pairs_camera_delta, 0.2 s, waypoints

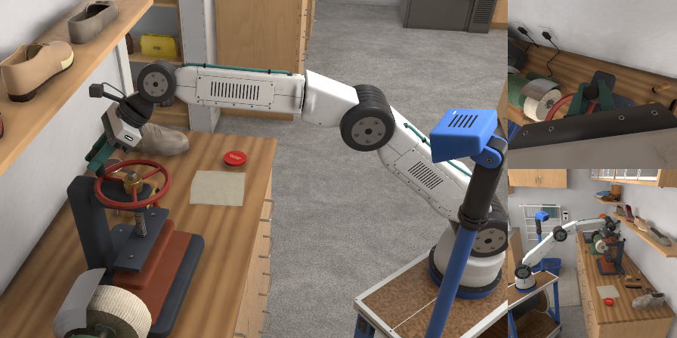R -339 -17 1114, -66 72 22, -37 -56 74, 22. Camera 1024, 0 -80 -61

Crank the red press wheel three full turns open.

position x=-1 y=+34 z=-44 rotation rx=-0.1 ry=+0.1 rz=+0.3 grip=-3
